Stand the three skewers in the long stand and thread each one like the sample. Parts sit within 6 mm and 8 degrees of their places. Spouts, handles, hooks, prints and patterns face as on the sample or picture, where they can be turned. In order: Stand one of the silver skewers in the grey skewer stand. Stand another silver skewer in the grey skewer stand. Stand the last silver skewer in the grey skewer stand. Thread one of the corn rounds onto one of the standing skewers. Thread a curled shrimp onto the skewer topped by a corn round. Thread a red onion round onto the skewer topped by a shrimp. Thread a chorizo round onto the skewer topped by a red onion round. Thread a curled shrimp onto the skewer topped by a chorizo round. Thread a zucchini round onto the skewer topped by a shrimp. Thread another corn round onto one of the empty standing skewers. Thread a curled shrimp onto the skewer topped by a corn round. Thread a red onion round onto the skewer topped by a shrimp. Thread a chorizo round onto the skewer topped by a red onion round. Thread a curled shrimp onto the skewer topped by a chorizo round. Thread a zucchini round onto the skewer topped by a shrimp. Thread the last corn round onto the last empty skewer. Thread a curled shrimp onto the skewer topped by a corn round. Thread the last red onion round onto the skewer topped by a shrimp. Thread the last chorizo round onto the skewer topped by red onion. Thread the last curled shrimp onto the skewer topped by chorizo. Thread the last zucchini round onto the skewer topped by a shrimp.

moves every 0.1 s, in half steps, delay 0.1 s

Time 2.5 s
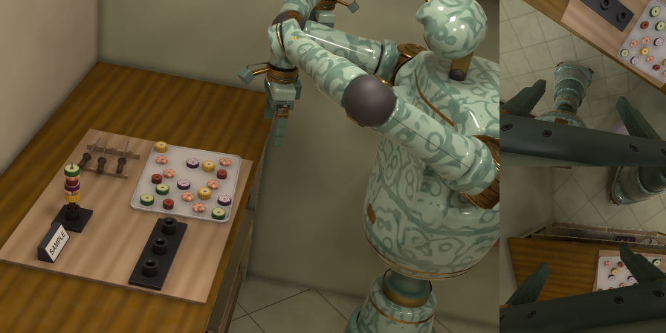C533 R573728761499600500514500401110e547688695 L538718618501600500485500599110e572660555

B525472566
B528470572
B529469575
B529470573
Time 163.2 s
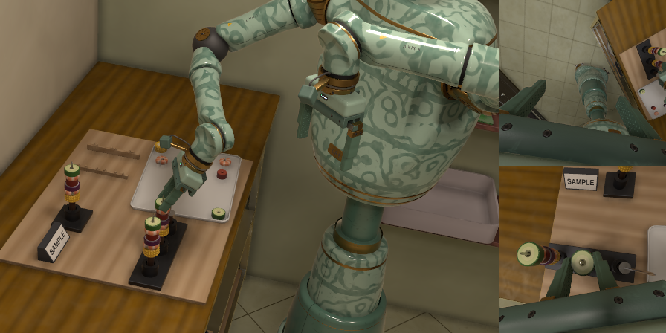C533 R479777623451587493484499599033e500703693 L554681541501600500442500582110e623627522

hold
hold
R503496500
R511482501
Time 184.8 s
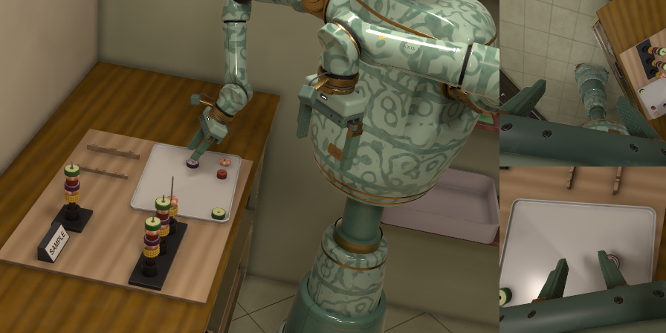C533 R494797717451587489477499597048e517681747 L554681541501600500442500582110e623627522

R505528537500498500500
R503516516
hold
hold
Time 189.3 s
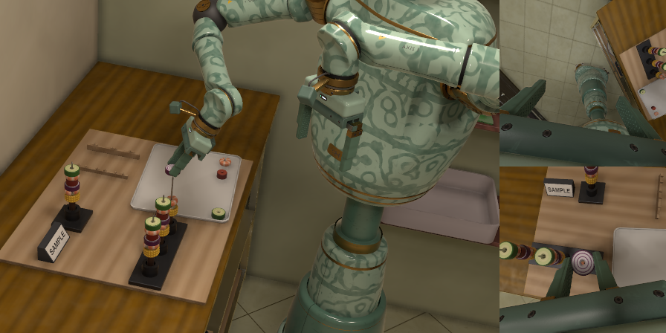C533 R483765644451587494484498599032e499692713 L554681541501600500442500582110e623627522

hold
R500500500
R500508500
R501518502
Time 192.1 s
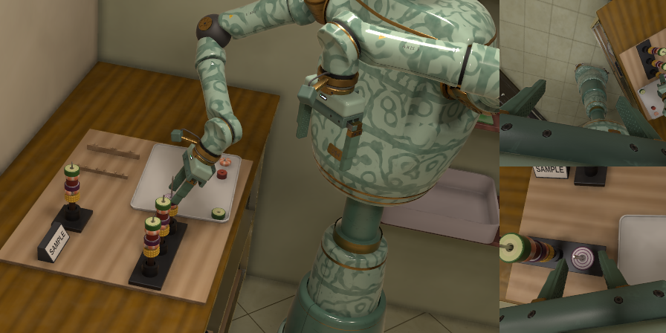C533 R486783645451587493484499599048e502700709 L553681541501600500442500582110e623627522

R546482568
R543514589500500500493
R540530602
R539532603500500500497
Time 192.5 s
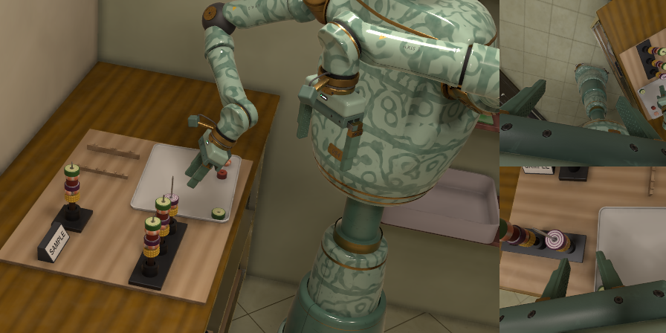C533 R495781660451587493484499599041e504697721 L554681541501600500442500582110e623627522

R539532603
R539530600
R539530600
R538530601
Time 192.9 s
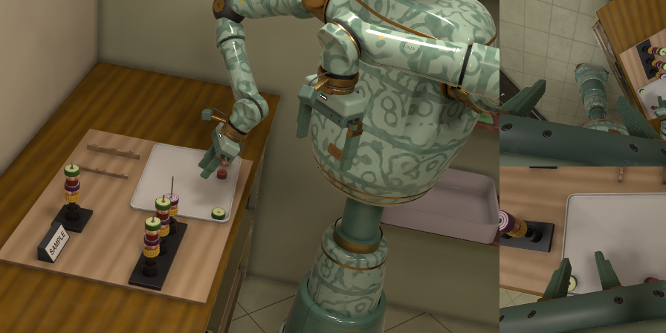C533 R503788682451587493484499599038e511693734 L554681541501600500442500582110e623627522

R538530601e518480532
R538532599
R537538594
R536542590
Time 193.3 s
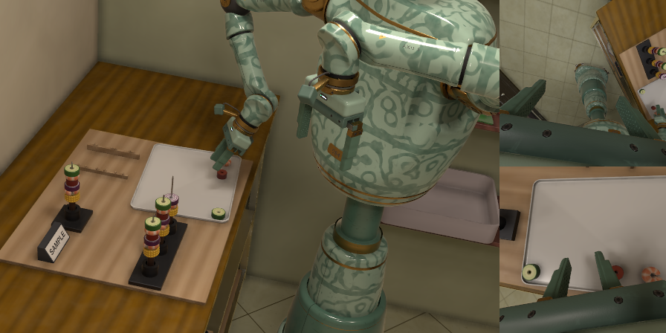C533 R511795703451587493484499599038e515689742 L554681541501600500442500582110e623627522

R527538566
R516532538
R507520515
hold
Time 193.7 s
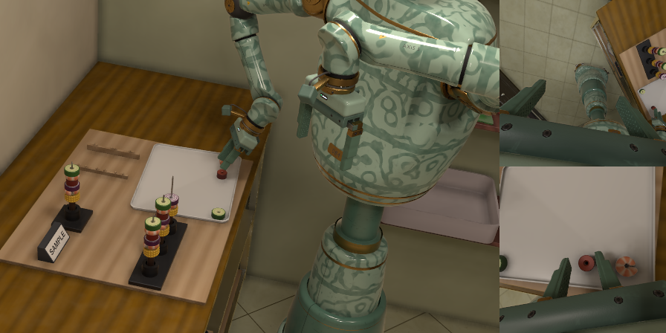C533 R516802715451587493484499599038e518691743 L554681541501600500442500582110e623627522

R500500500
hold
hold
R500506500
R500516500
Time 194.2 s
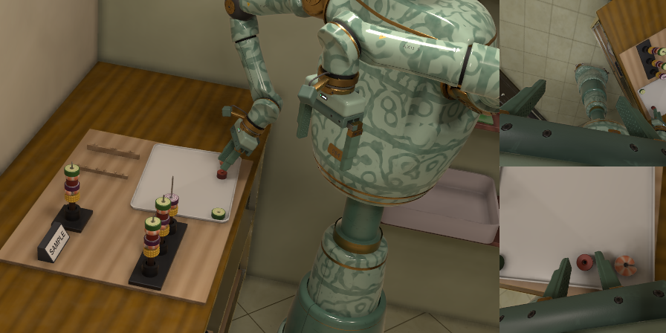C533 R516803715451587493484499599038e519692743 L554681541501600500442500582110e623627522

R500530500
R500538500
R502532499
R503520500500502500497
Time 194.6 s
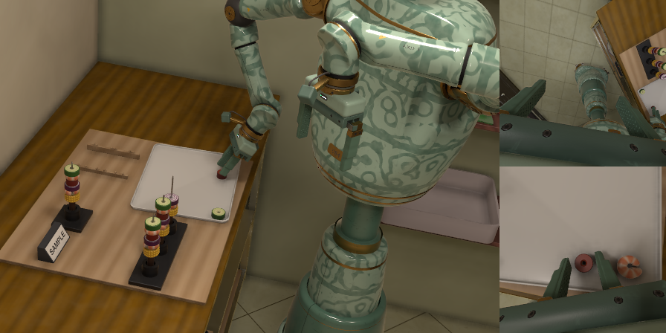C533 R516808715451587493484499599038e519697741 L554681541501600500442500582110e623627522

R501510502500502500497
R500504500501500502497
R500502500500500500497
R500500500500500500497
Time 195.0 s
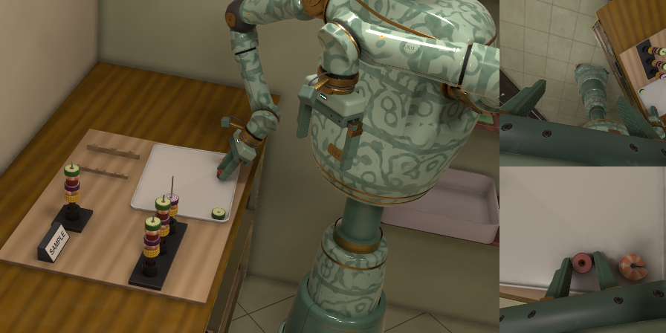C533 R516811715450587493485499599034e520699739 L554681541501600500442500582110e623627522

R500498500500500500497
R500498500500500500497
R500500500500500500497
hold
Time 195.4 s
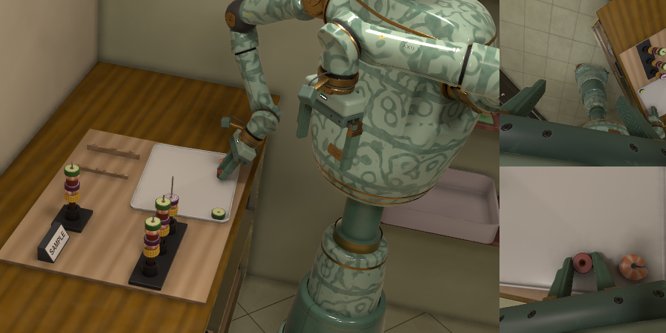C533 R516811715451587493485499599029e520699739 L554681541501600500442500582110e623627522

R501500502500500500497
R501500502502500499497
R501500502502500499497
R500500500500500500497
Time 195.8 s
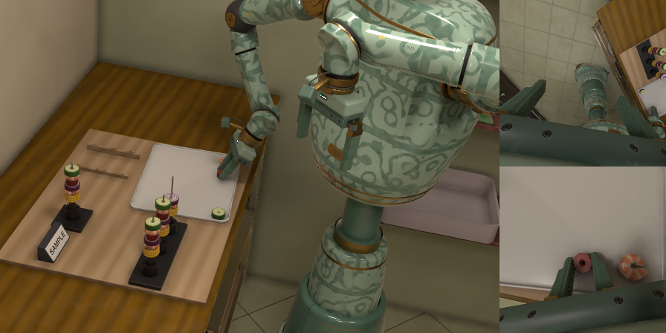C533 R516811715451587494485498599026e520699739 L554681541501600500442500582110e623627522

R500496500498500501497
R500482500500500500497
R499466496500500500497
R491446479500500500497
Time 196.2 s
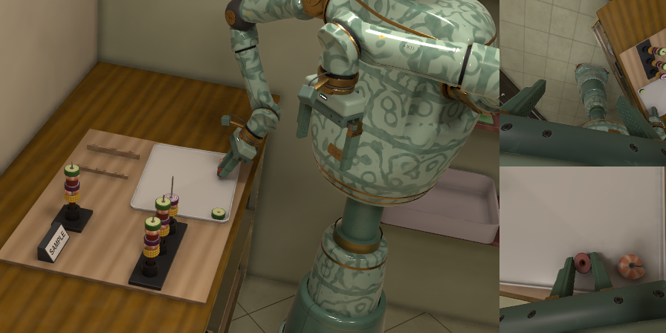C533 R516809715451587494485498599025e519698740 L554681541501600500442500582110e623627522

R481434459500500500497
R472434438500500500497
R464440423500500500497
R461442418500498500497
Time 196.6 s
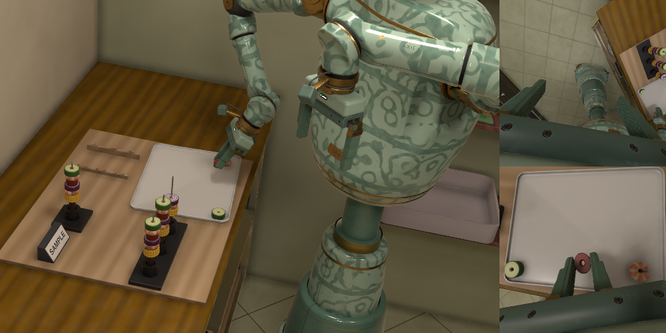C533 R512796705451587494485499599024e517690743 L554681541501600500442500582110e623627522

R462444417498498501497e476486484
R462444417498500501497e475492479
R461444415500500500497
R462444417500500500497
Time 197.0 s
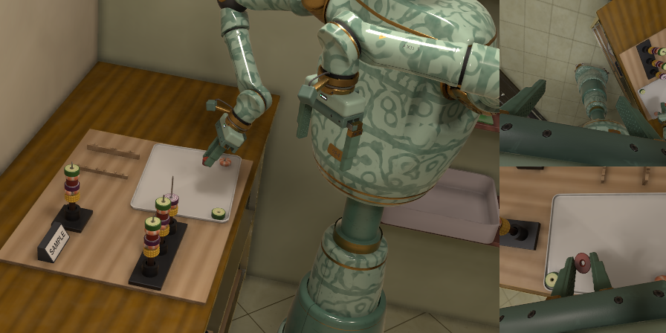C533 R504784688451587493485499599023e513687740 L554681541501600500442500582110e623627522

R462444417500500500497
R462444417500500500497
R462444417500500500497
R462444417498500501497
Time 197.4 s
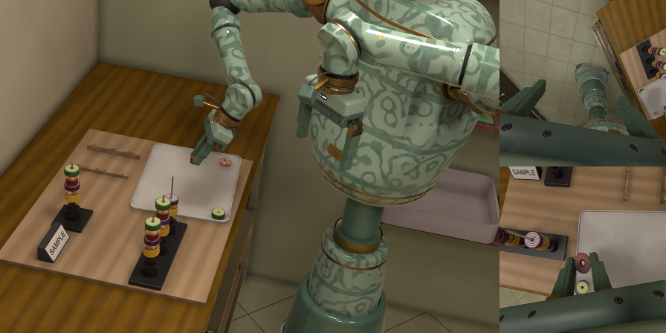C533 R496773670451587493484499599023e508687734 L554681541501600500442500582110e623627522

R462448417500500503497
R460464414501500502497
R461482415500500500497
R468498433500500500497
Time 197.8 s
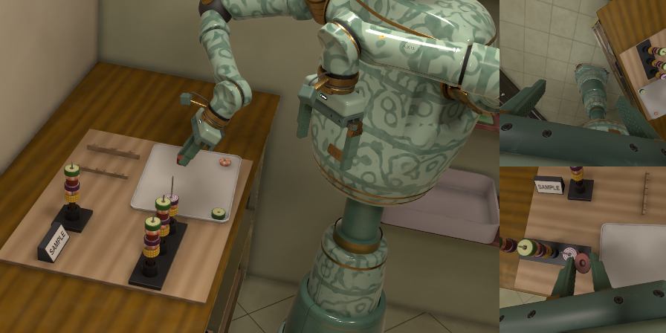C533 R487764652451587493484499599023e502689723 L554681541501600500442500582110e623627522

R479508455498500501497
R491506479498500501497
R499502496498500501497
R501500502500500500497
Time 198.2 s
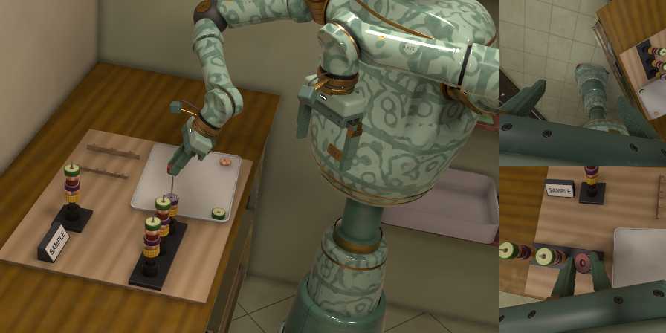C533 R483765644451587493484499599023e499692714 L554681541501600500442500582110e623627522

R501500502500500500497
R500500500500500500497
R501508502499500498497
R501516502499500498497e499500496
